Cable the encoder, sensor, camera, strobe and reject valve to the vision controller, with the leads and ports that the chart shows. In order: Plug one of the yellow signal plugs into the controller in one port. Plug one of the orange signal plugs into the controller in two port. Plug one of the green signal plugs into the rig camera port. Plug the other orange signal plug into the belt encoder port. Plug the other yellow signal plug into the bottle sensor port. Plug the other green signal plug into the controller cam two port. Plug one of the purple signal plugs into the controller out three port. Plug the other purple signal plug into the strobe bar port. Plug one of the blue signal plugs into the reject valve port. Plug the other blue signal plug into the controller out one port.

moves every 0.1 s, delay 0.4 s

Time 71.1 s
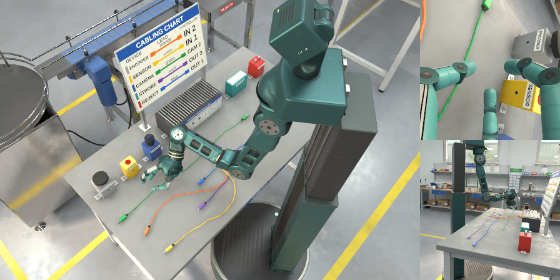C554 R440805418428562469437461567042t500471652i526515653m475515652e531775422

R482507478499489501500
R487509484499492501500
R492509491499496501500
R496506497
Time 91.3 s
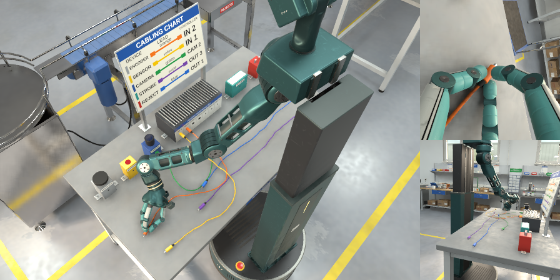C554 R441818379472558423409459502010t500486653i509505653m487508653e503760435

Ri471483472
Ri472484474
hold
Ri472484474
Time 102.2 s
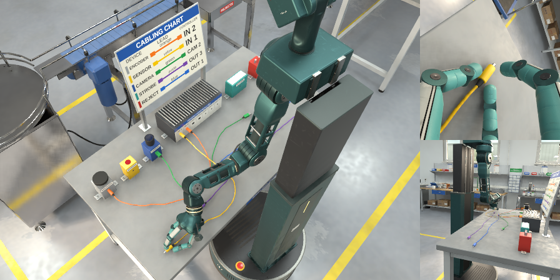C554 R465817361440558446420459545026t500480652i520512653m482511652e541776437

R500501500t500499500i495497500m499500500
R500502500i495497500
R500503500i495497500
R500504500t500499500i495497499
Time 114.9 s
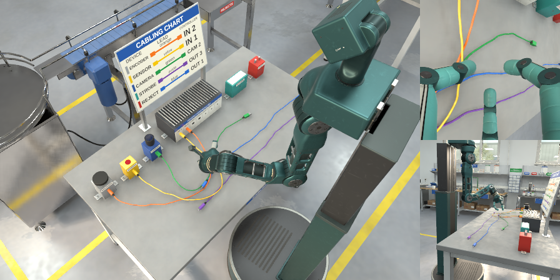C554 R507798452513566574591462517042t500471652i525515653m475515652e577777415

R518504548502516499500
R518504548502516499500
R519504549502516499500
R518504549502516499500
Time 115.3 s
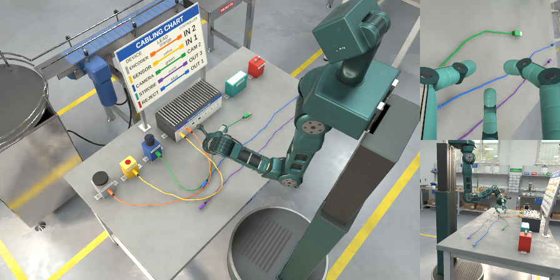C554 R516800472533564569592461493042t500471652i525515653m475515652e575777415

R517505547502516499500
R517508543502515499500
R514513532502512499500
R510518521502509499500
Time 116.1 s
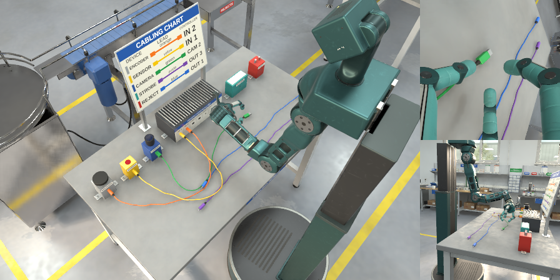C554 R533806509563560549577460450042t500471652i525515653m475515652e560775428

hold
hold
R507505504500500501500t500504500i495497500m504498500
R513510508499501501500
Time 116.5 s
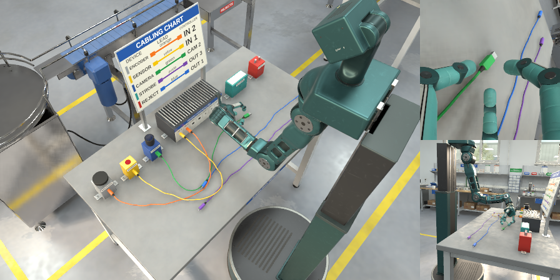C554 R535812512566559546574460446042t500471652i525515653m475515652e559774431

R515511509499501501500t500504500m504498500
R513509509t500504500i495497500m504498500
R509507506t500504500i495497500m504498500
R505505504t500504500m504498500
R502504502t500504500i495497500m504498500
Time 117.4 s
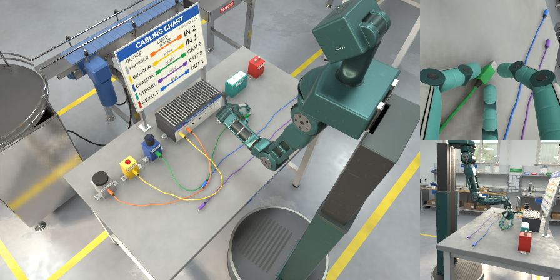C554 R542817516566560545574460446027t500477652i518510653m480511652e561774431

R500504499t500498501i495497500m499500500
Ri495497500
R501505499i495497499
Rt500512495i487492491m515491493
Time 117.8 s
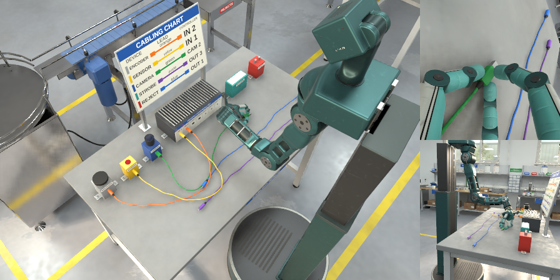C554 R542818516566560546574460446015t500483652i512507653m485509652e561774431

R500505499t500523488i475486479m527484482
Rt500531481i469482469m536479471
R500505499i469482469
Ri470483470
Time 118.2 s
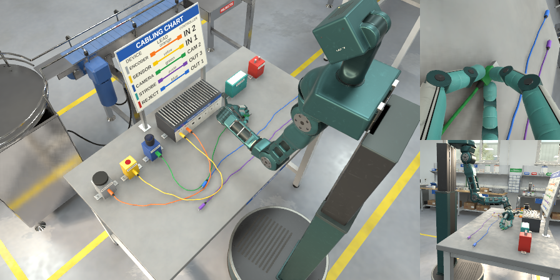C554 R542818516566560546574461446010t500484652i506504653m485508652e561774431

Ri471483472
Ri472484473m535480470
hold
R501506499i490494494
Ri510506505
Ri515509507
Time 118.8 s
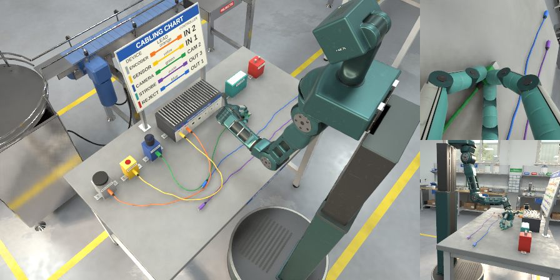C554 R542818517566559546574460445004t500486652i503501649m487507652e561774431

Ri518511508
Ri510506504
Ri496498498
hold
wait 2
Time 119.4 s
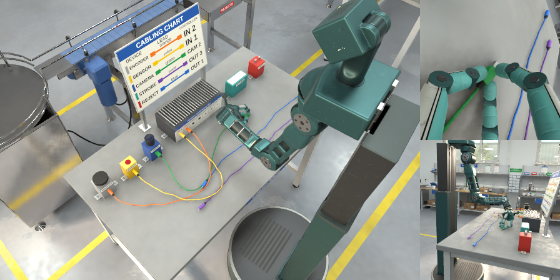C554 R542818516566560546574460446013t500487652i515508655m487507652e561774431

hold
R500502500499497501500
R499498501498493501500
R499492502498489501500
R498486503499485502500
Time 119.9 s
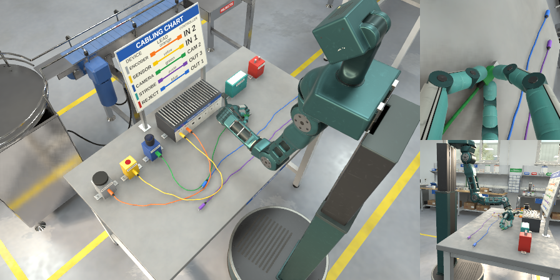C554 R542818516566560546574460446011t500487652i511507654m487507652e561774431

R496484502499483502500
R494483501499481501500
R492485498499481501500
R490488495499481501500
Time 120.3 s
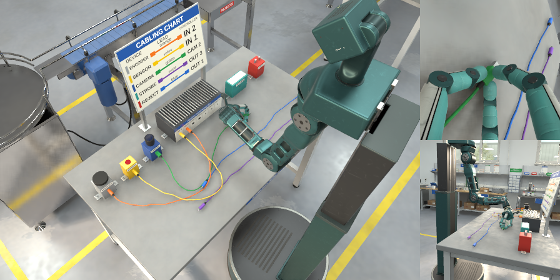C554 R541817517560562551579460454010t500487652i511506654m487507652e563775429

R488489492499481500500
R486490489499481500500
R485490488500481500500
R485491488500481500500
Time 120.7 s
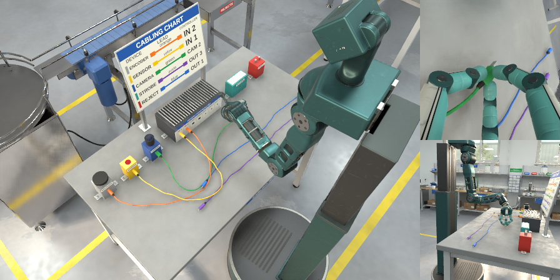C554 R539811518545564563589462475010t500487652i511506654m487507652e569776424

R484492488500481500500
R484492488499481500500
R483492488499481500500
R483494487500481500500
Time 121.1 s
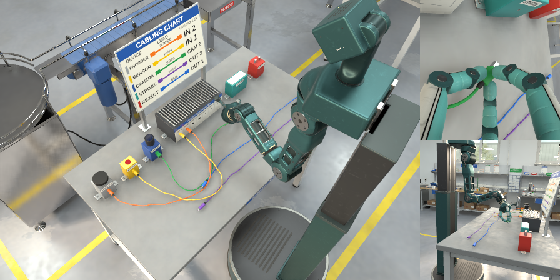C554 R532805513522565573592462506010t500487652i511506654m487507652e572777420

R482496485500481500500
R481497483500481500500
R480500482500481500500
R479501482501481501500
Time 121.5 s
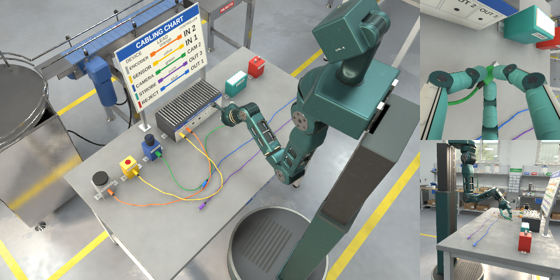C554 R525802509503565576588462529010t500487652i511506654m487507652e574777417

R479502483501481501500
R479504484501482500500
R481507489501482501500
R483510494501482501500
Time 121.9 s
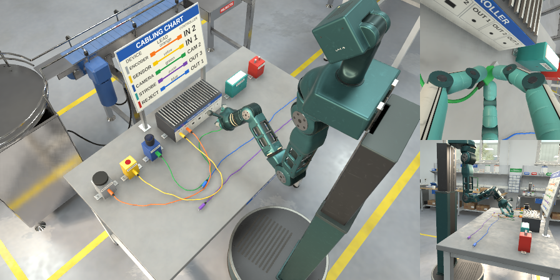C554 R515800501478565573573462556010t500487652i511506654m487507652e575777416

R486513502501484501500
R488515509501487501500
R489511511501492501500
R491506510500496501500
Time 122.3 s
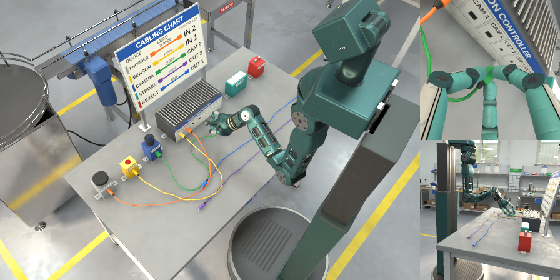C554 R506802494460563567558461572010t500487652i511506654m487507652e575777416

R494502506500498500500
hold
hold
hold
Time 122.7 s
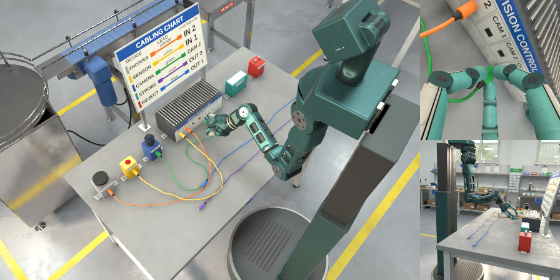C554 R499807496445561557541460582010t500487652i511506654m487507652e571777422

R499500500
R497500502
R496501503
R496501503
R496500503
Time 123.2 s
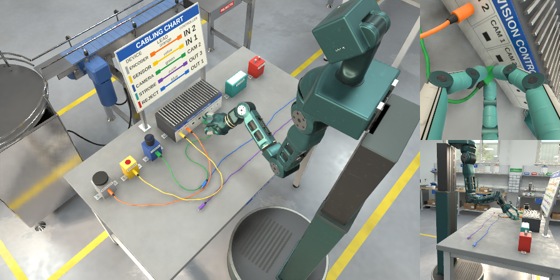C554 R497808498444561556539460583010t500487652i511506654m487507652e570777424

R496499503
R496499504
R497500504
R497500504
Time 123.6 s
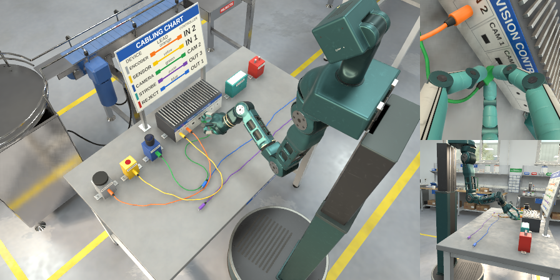C554 R496808499444561556539460583010t500487652i511506654m487507652e569776425

R496499504
R495499505
R494499506
R494499506
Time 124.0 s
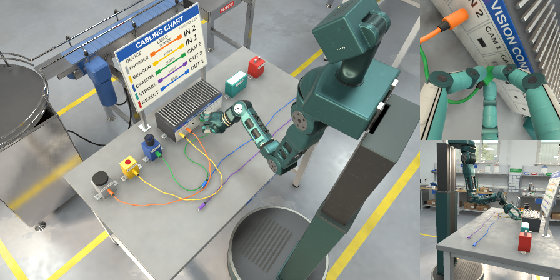C554 R494808500444561556539460583010t500487652i511506654m487507652e568776427

R493499507
R492499508
R491499509
R491499510
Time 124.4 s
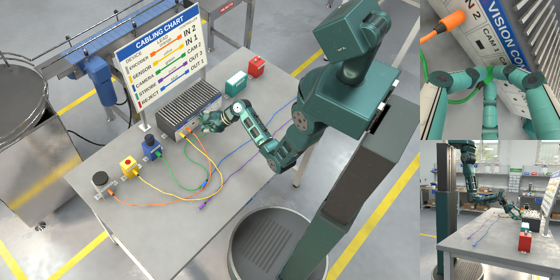C554 R493808501444561556539461583010t500487652i511506654m487507652e567776428

hold
R493498507
hold
hold
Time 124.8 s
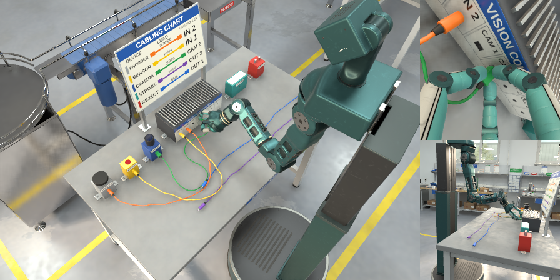C554 R493808502444562555539461583010t500487651i511506654m487507652e566775430

R497499503t500515492i498499499m520489488
R502498498t500499500i501500500m501500500
R506493494501499501500m499500500
R508487488500498500500t500499499i503502500m499500499
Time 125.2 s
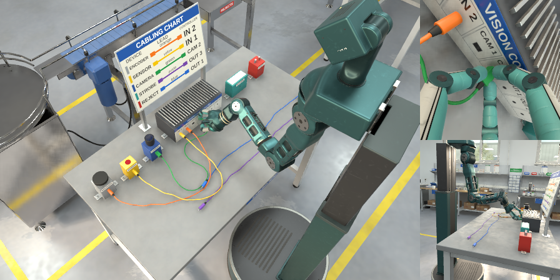C554 R492808502444562555539461583010t500487651i511506654m487507652e566775430

R505483479499493499500t500499499i503502500m500500499
R496483472498487499500t500496500i504503500m498501499
R486487470498484498500t500490501i510506500m492505501
R479491471498483498500t500486501i513507499m489507500
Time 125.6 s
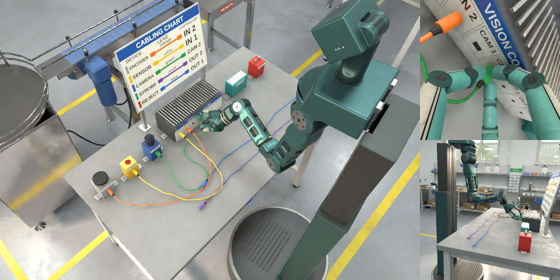C554 R493807501443561556539460583014t500484652i511506653m485509653e567776428

R478494473499485499500t500490501m491505501
R481495476500487499500
R486495480500490500500i502501500
R491496487499494500500t500499500
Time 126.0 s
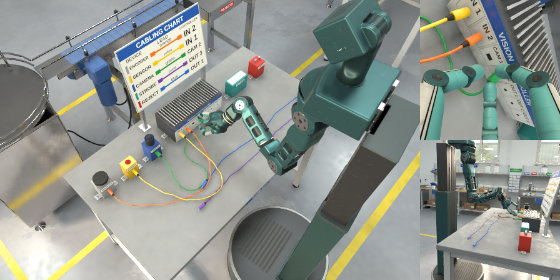C554 R493801492437562547527461588018t500483651i514508653m485509652e567776427

R495498494499497500500
hold
R500501500
hold
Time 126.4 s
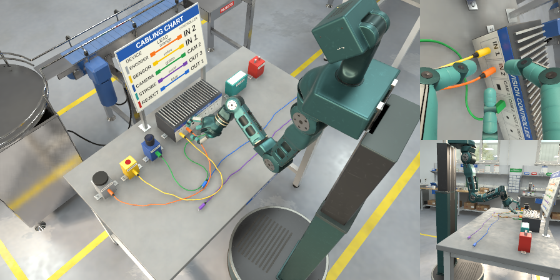C554 R483798479430564531505462592042t500471652i526515652m475514653e564775429

hold
R500496500e500496500
R500489500e500489500
R500482500e500482500
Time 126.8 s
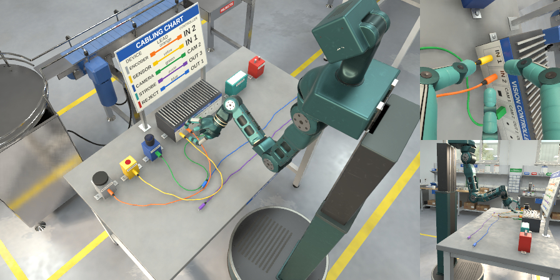C554 R482798477429564528503462593042t500470652i525515652m475515653e563775429

R500477500e500479500
R500473500e499478501
R500475500e499479501
R500480500e500480500
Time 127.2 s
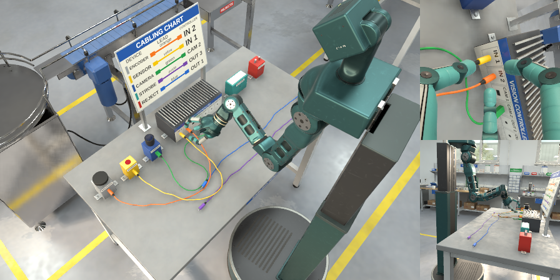C554 R482795477429564529503462593042t500470652i525515652m475515653e563773429

R500480500e500480500
R500480500e500480500
R500480500e500480500
R500481500e500480500
